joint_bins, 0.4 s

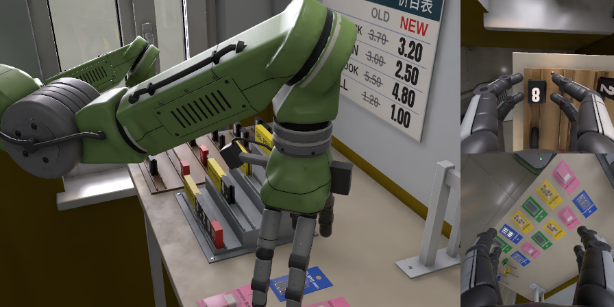R joints 49 -23 85 55 107 163 24, 337 -491 1052, 0 0 -100, 83 56 0, 126, tips 18 -74 147, 18 74 147, -18 74 147, -18 -74 147. L joints -4 -9 25 88 120 127 -57, 456 237 874, 6 26 -96, 98 -22 0, 46, tips 19 31 147, 18 -31 146, -18 -31 147, -18 32 147. Torso joints 808. Base. Camera 30 -833 1429, 48 75 -46, 84 -55 -2

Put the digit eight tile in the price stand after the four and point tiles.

128 128 128 128 128 128 128 255 128 128 128 128 128 128 128 128 128 128 128 128 88 128 121 120 75 119 168 91 128 128 128 128 128 128 128 128 128 128 128 128 128 128 128 128
